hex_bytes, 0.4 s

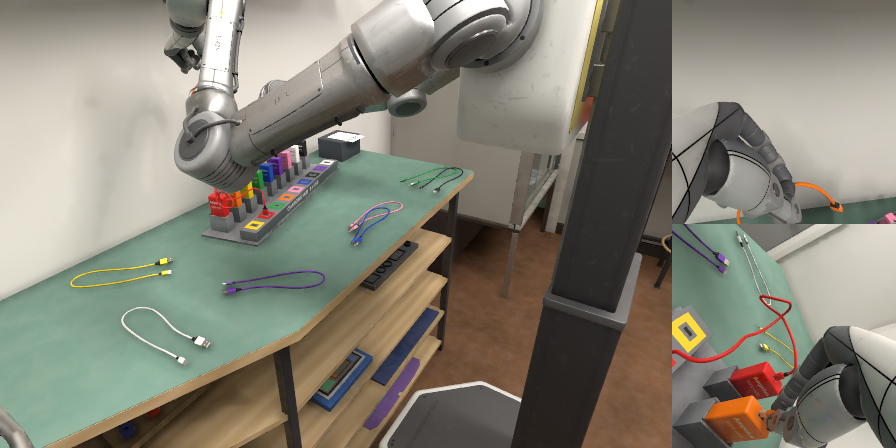R -298 422 1049, -48 88 7, -36 -12 -93, 0, tips 17 42 134, 18 56 136, 7 49 68, -11 46 60. L -309 155 1057, 27 82 51, 89 -1 -45, 0, tips 19 -46 123, 20 -57 124, 7 -48 68, -11 -47 60. Base. Camera 1373, -2 48 88, 100 4 0

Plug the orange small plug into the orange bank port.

7E07FD83B7D580B80DFFF8008008008008008008008008008008008007E87D880B800800800FFF800800800800800800800800800800800800800800800
